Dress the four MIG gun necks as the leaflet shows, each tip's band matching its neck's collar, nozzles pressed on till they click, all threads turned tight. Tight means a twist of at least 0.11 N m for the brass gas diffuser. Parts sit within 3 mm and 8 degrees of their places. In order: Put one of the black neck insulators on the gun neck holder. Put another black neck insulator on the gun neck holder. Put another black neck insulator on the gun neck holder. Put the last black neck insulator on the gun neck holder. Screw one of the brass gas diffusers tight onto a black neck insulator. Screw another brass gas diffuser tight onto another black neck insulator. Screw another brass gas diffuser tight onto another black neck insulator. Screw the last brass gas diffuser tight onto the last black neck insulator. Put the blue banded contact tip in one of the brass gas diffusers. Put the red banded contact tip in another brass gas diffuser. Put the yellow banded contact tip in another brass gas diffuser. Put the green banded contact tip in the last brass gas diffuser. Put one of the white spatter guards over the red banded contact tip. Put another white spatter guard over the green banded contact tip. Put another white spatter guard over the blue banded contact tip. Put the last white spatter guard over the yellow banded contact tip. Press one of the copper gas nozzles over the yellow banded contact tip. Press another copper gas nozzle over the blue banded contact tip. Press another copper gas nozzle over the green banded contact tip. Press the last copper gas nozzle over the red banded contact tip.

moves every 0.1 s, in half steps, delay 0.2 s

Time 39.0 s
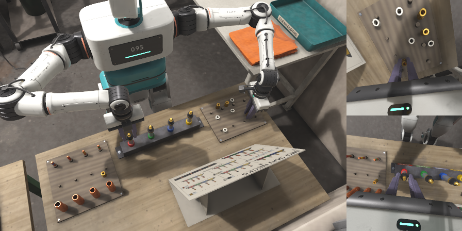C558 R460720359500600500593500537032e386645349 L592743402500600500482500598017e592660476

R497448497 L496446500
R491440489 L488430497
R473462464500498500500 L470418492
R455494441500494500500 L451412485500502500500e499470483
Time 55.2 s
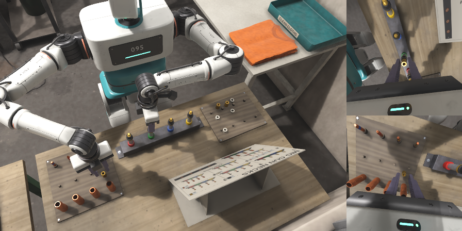C558 R435731328500600500587500550032e366655355 L481714369500600500536500407028e549649400

L500500500500398500500e497480503
L498500501500398500500
L500500500500398500500
L500500500500400500500
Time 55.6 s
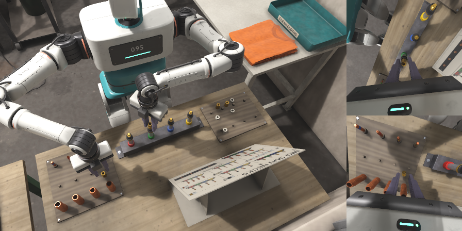C558 R435731328500600500587500550032e366655355 L481714369500600500591500458028e549646400

L500500500501406502500e498480505
L500500500501420502500
L502500499500452500500
hold
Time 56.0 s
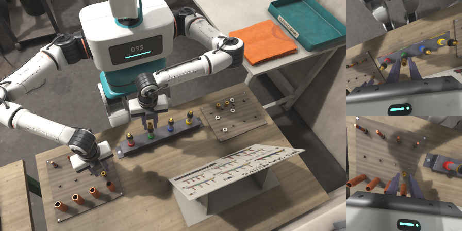C558 R435731328500600500587500550032e366655355 L481714369500600500596500528028e548642401

L500500500500498500500
L498500501500500500473
hold
hold
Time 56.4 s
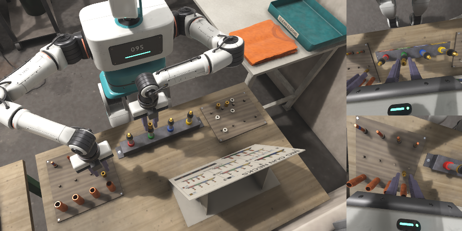C558 R435731328500600500587500550032e366655355 L481714369500600500591500542028e548641401

hold
hold
hold
hold
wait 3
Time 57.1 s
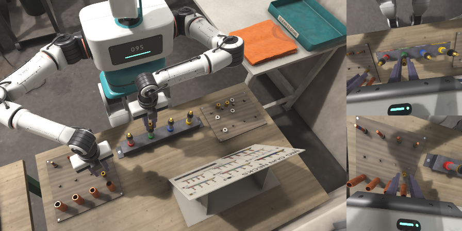C558 R435731328500600500587500550032e366655355 L481714369500600500591500541018e548641401

L502500499500506500500
L502500499500534500500
L502500499500566500500
L502500499500588500500
L502500499500598500500e503516497
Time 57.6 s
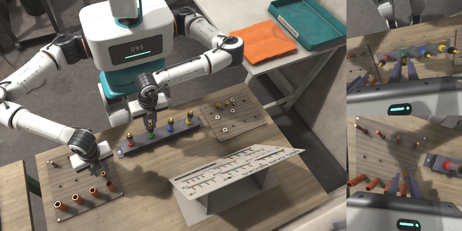C558 R435731328500600500587500550032e366655355 L481714369500600500595500531018e548642401

L502500499500600500500
L502500499500602500500
L502498499500602500500e501512497
L502498499500602500500
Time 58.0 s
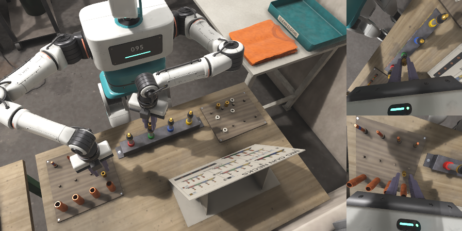C558 R435731328500600500587500550032e366655355 L481714369500600500593500462018e549646400

L502498499500602500500
L502498499500602500500e502508499
L502498499500602500500
L502498499500602500500
